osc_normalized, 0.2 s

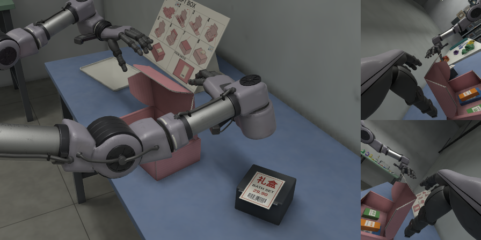R 692 -150 235, 14 69 -71, 14 69 71, 96, tips 15 -12 123, 26 105 124, 5 106 125, -16 106 122, -40 102 103. L 688 173 234, 16 -69 -71, -16 69 -71, 96, tips 15 12 123, 26 -106 124, 5 -106 126, -16 -106 122, -40 -101 104. Base. Camera 57 -878 802, 51 66 -54, 79 -61 0

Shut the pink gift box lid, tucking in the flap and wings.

[-0.013, 0.122, -0.032, 0.000, 0.000, -0.007, -1.00, 0.000, 0.000, 0.000, 0.000, 0.000, 0.000, 0.000, 0.000, 0.000, 0.000, 0.000, 0.000, 0.000, 0.000, 0.000, 0.004, -0.127, -0.031, 0.000, 0.000, -0.014, -0.99, 0.000, 0.000, 0.000, 0.000, 0.000, 0.000, 0.000, 0.000, 0.000, 0.000, 0.000, 0.000, 0.000, 0.000, 0.000, 0.000, 0.000, 0.000]
